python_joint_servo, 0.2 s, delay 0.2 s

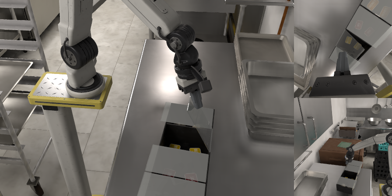R joints 25 5 120 0 36 -145, 488 -174 1122, 30 -13 -94, -83 -52 -19, 0. Camera 431 -791 1640, -10 77 -63, 99 12 -1
arm.servo_j([0.433, 0.085, 2.093, 0.007, 0.629, -2.539])
arm.gripper.move(0.000)

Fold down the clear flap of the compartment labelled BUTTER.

arm.servo_j([0.483, 0.073, 2.358, -0.006, 0.411, -2.525])
